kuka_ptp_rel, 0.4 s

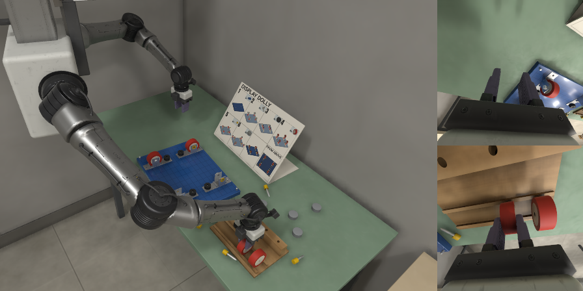R joints 44 57 -62 65 74 -69 -12, 510 -540 71, 0 0 -100, 28 -96 0, 24. L joints 82 40 -112 98 80 -65 -91, 509 210 149, 0 0 -100, 46 -89 0, 36. Torso joints 481. Base. Camera 114 -1117 1052, 32 70 -63, 93 -37 6

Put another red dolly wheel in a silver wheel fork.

R: PTP_REL {A1 0.28, A2 3.71, A3 0.68, A4 8.86, A5 -0.30, A6 -3.08, A7 5.29}
R: GRIP(0.4)
L: PTP_REL {A1 -0.01, A2 0.04, A3 -0.02, A4 0.05, A5 -0.02, A6 0.01, A7 0.02}
